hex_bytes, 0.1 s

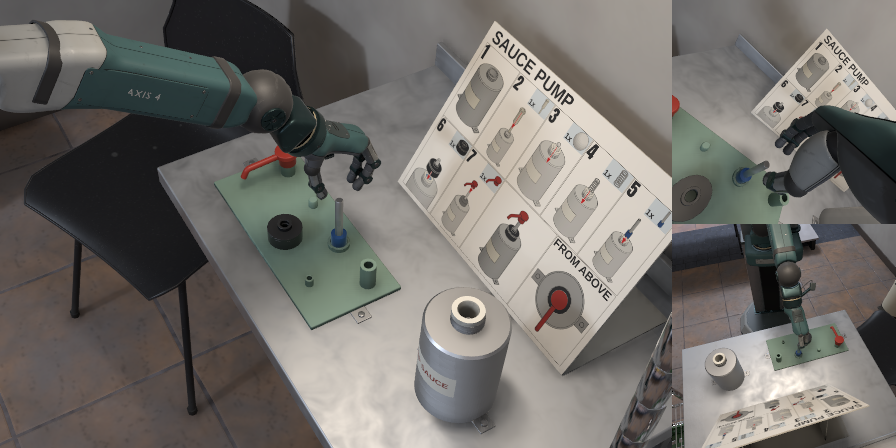R 8 935 918, 0 100 0, 89 0 46, 36, tips 15 21 124, 24 72 125, 6 72 125. Camera 1075, 0 74 67, 100 0 0

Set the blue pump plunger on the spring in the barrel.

7FE7FD883800800800AFF7FE8408008007BA8068007CE800
